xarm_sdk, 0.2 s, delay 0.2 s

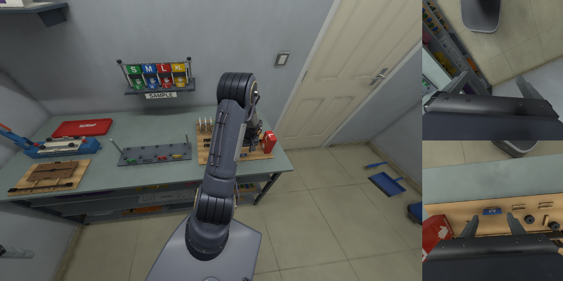R 57 -607 67, 2 -3 -100, 84 54 0, 64. L 409 175 302, 0 0 -100, 0 100 0, 110. Base. Head -63 49. Camera 6 -71 737, 29 -59 -75, -89 -45 0
right.set_servo_cartesian([57.1, -606.7, 66.6, -179.9, 2.2, 122.9])
right.set_gripper_position(492)
left.set_servo_cartesian([409.1, 174.6, 302.0, 179.9, -0.1, -180.0])
left.set_gripper_position(850)
base.move(0.0, 0.0, 0.0)
head.move(-63.4, 48.9)

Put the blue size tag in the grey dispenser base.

right.set_servo_cartesian([57.4, -606.0, 64.0, -179.9, 2.2, 122.9])
left.set_servo_cartesian([408.9, 174.5, 302.1, 180.0, 0.0, -180.0])
base.move(-0.1, -0.1, 0.0)
head.move(-63.2, 48.9)
